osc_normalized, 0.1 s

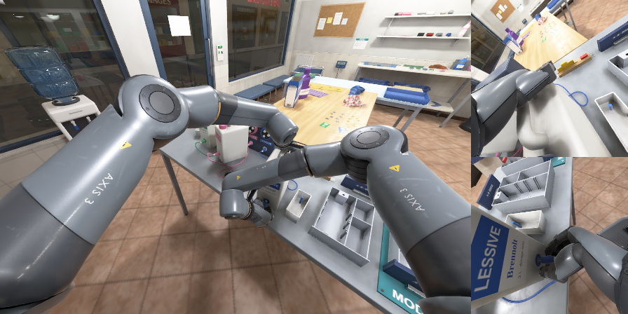R 504 -92 929, 81 -19 -56, -52 -66 -54, 28, tips 18 25 124, 26 70 124, 6 68 124, -13 40 66. L 630 -179 1057, 0 0 -100, -88 47 0, 0, tips 58 -90 67, 27 -87 125, 6 -88 124, -16 -89 121. Base. Camera 136 4 1479, 77 3 -63, 4 -100 0

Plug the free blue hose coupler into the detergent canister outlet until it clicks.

[-0.020, 0.014, 0.007, 0.027, 0.029, 0.027, 0.42, 0.000, 0.000, 0.000, 0.000, 0.000, 0.000, 0.000, 0.000, 0.000, 0.000, 0.000, 0.000, 0.000, 0.000, 0.000, 0.000, 0.000, 0.000, 1.00, 0.000, 0.000, 0.000, 0.000, 0.000, 0.000, 0.000, 0.000, 0.000, 0.000, 0.000, 0.000, 0.000, 0.000, 0.000]
